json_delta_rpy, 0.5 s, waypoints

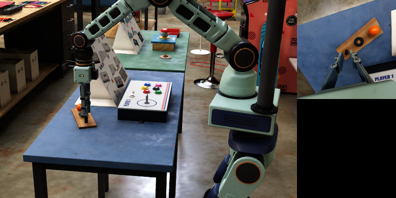R 597 113 928, 0 1 -100, 22 -98 -1, 25. Base. Camera -147 1534 1579, 30 -88 -36, -94 -33 2

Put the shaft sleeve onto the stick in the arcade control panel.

{"arm": {"position": {"x": 0.1, "y": -0.1, "z": -21.3}, "rotation": {"roll": 0.0, "pitch": -0.5, "yaw": 0.0}}, "base": {"forward": -0.1, "left": -0.2, "turn_left": 0.0}}
